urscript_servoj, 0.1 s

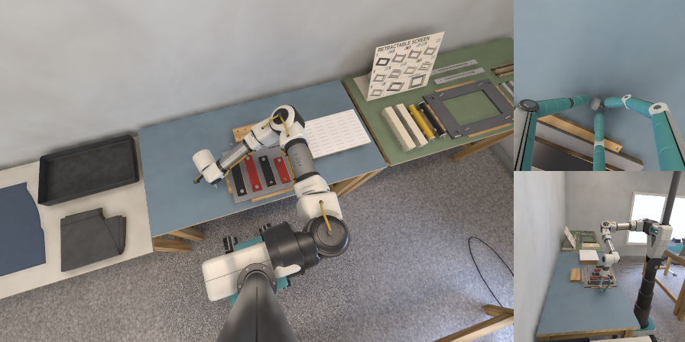R joints 87 11 -122 107 70 -61 105, 467 74 21, 9 0 -100, 100 -1 9, 24, tips 0 -25 200, 13 8 199, -14 8 199. Torso joints 501. Base. Camera 31 -21 1140, 34 -11 -93, -30 -95 0
servoj([1.5102, 0.1846, -2.1311, 1.8637, 1.2183, -1.0670, 1.8263])
rq_move(220)
set_thumb([0.000, -0.025, 0.200])
set_index([0.013, 0.008, 0.199])
set_middle([-0.014, 0.008, 0.199])
set_torso([0.501])
set_base([0.000, 0.000, 0.0000])

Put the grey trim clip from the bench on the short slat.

servoj([1.5243, 0.1905, -2.1255, 1.8984, 1.2107, -1.0835, 1.8515])
rq_move(211)
set_thumb([0.000, -0.022, 0.200])
set_index([0.019, 0.011, 0.199])
set_middle([-0.019, 0.011, 0.199])
